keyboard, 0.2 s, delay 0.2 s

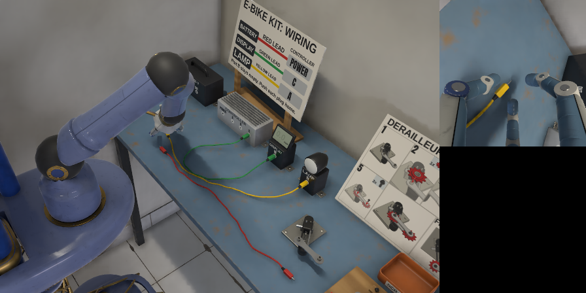R -184 992 1172, -21 74 64, 73 -32 61, 43, tips 0 -30 147, 25 15 147, -26 15 147. Base. Camera 1882, 1 68 73, 100 -1 0

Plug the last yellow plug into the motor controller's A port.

> d2 f12 s1 x29 thumb 0 7 -5 index -10 -5 -7 middle 9 -5 -7
